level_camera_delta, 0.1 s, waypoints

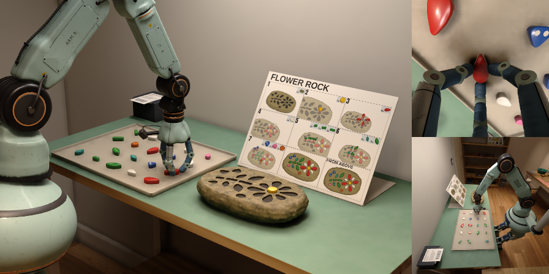R -94 730 1702, 0 100 0, 26 0 97, 24, tips 0 -19 148, 18 10 148, -18 10 148. Base. Camera 753, 0 35 94, 100 0 0

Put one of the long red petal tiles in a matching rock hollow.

R500500500500500500486t500504498i495497497m506497497 B500500500
